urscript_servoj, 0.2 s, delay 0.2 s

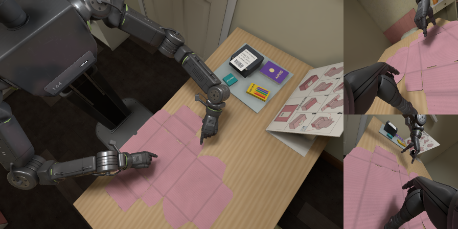R joints 26 31 -51 107 41 -61 -3, 448 -47 853, 0 -1 -100, 58 82 0, 61, tips 13 -11 103, 13 89 104, 5 37 63, -8 34 55, -18 33 50. L joints 34 34 -32 69 83 -63 -56, 560 210 850, -3 -16 -99, -51 85 -12, 61, tips 13 11 103, 13 -89 104, 5 -37 63, -8 -34 56, -18 -33 50. Torso joints 793. Base. Camera 656 -3 1669, -30 21 -93, 73 67 -8
servoj([0.4499, 0.5486, -0.8834, 1.8597, 0.7237, -1.0638, -0.0569]) # right
rq_move(63) # right
set_thumb([0.013, -0.011, 0.103]) # right
set_index([0.013, 0.089, 0.104]) # right
set_middle([0.005, 0.037, 0.063]) # right
set_ring([-0.008, 0.034, 0.055]) # right
set_little([-0.018, 0.033, 0.050]) # right
servoj([0.5867, 0.5919, -0.5663, 1.2018, 1.4434, -1.1080, -0.9719]) # left
rq_move(63) # left
set_thumb([0.013, 0.011, 0.103]) # left
set_index([0.013, -0.089, 0.104]) # left
set_middle([0.005, -0.037, 0.063]) # left
set_ring([-0.008, -0.034, 0.056]) # left
set_little([-0.018, -0.033, 0.050]) # left
set_torso([0.793])
set_base([0.000, 0.000, 0.0000])

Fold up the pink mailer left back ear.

servoj([0.4496, 0.5485, -0.8834, 1.8587, 0.7249, -1.0624, -0.0580]) # right
rq_move(62) # right
set_thumb([0.013, -0.010, 0.103]) # right
set_index([0.014, 0.089, 0.104]) # right
set_middle([0.005, 0.037, 0.062]) # right
set_ring([-0.009, 0.034, 0.056]) # right
servoj([0.6989, 0.5357, -0.7118, 1.1338, 1.4285, -1.0789, -1.0726]) # left
rq_move(64) # left
set_thumb([0.013, 0.010, 0.103]) # left
set_middle([0.005, -0.036, 0.063]) # left
set_ring([-0.009, -0.034, 0.056]) # left
set_base([0.000, 0.000, -0.0001])
